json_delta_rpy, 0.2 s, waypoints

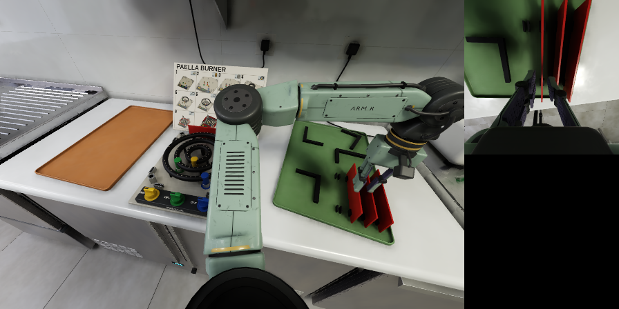R 598 -290 100, 0 0 -100, -20 -98 0, 22. Base. Head 11 43. Camera 237 16 489, 72 14 -68, 20 -98 0

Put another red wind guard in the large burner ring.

{"arm": {"position": {"x": 0.0, "y": 0.0, "z": -11.0}}, "head": {"pan": -0.2, "tilt": 0.0}}
